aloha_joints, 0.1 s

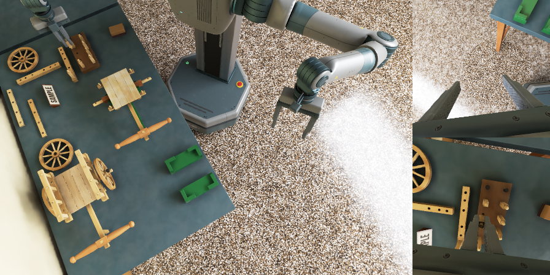R joints 91 89 -88 122 -88 93 -21, 409 -511 100, 0 0 -100, -81 58 0, 12. L joints 112 91 -88 128 89 -100 36, 430 519 220, 28 11 -95, 2 -99 -11, 100. Torso joints 624. Base. Camera 853 395 1136, -28 -14 -95, -43 90 0
[1.956, 1.583, -1.540, 2.236, 1.561, -1.745, 0.628, 0.78, 1.588, 1.557, -1.530, 2.135, -1.540, 1.619, -0.369, 0.09, 0.624, 0.000, 0.000, 0.000]

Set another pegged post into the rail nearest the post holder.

[1.956, 1.582, -1.540, 2.236, 1.561, -1.745, 0.628, 0.78, 1.594, 1.578, -1.501, 2.022, -1.529, 1.657, -0.503, 0.00, 0.624, 0.000, 0.000, 0.000]
